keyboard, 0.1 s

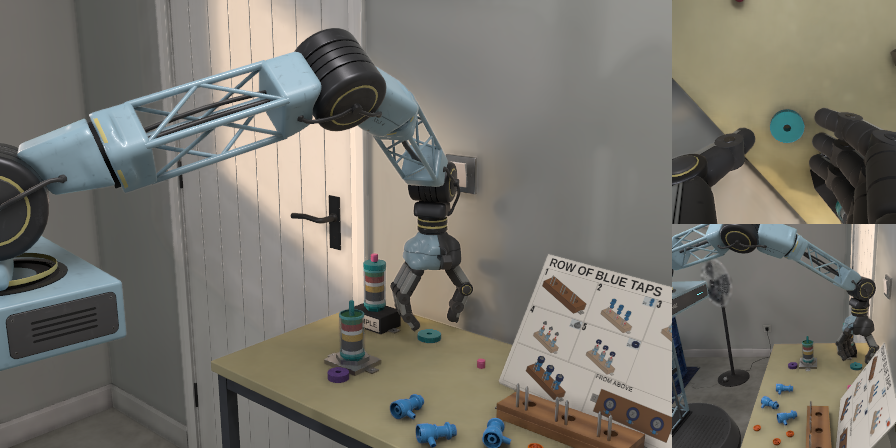R 184 600 1565, 0 100 0, -99 0 -14, 65, tips 0 -45 176, 30 42 178, 0 43 178, -30 43 178. Camera 1387, -1 25 97, 100 2 0

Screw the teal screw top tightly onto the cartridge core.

> f5 x1
